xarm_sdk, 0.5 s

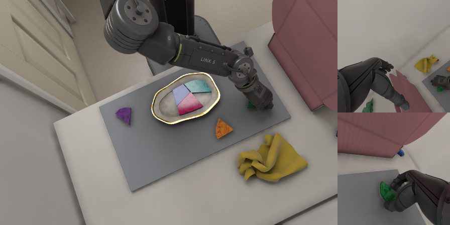R 568 15 26, 0 0 -100, 83 55 0, 39, tips 12 14 104, 20 65 105, 5 66 105, -8 34 56, -18 33 50. L 558 112 402, 0 0 -100, -100 0 0, 81, tips 13 10 103, 18 -89 104, 3 -90 105, -11 -90 102, -24 -88 86. Base. Camera 715 -275 813, -28 2 -96, 41 91 -10
right.set_servo_cartesian([567.7, 15.0, 25.9, -179.9, 0.0, 123.4])
right.set_gripper_position(409)
right.move_thumb(12.4, 14.0, 104.5)
right.move_index(19.8, 64.8, 105.2)
right.move_middle(5.3, 65.9, 104.8)
right.move_ring(-8.5, 33.8, 55.7)
right.move_little(-18.0, 32.8, 50.1)
left.set_servo_cartesian([558.2, 111.9, 402.0, 179.9, 0.0, -90.0])
left.set_gripper_position(850)
left.move_thumb(12.6, 10.4, 103.3)
left.move_index(17.7, -89.1, 104.2)
left.move_middle(3.3, -89.6, 105.2)
left.move_ring(-10.5, -90.1, 102.1)
left.move_little(-23.7, -87.9, 85.7)
base.move(0.0, 0.0, 0.0)

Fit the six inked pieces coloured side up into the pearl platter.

right.set_servo_cartesian([567.6, 14.7, 22.5, -179.9, 0.1, 123.4])
right.set_gripper_position(176)
right.move_thumb(13.4, 24.7, 103.2)
right.move_index(19.5, 56.9, 105.0)
right.move_middle(5.3, 59.5, 104.5)
right.move_ring(-8.5, 33.8, 53.7)
right.move_little(-18.0, 32.8, 48.6)
left.set_servo_cartesian([558.2, 112.1, 401.9, 179.9, 0.1, -90.0])
base.move(0.0, -0.1, 0.0)
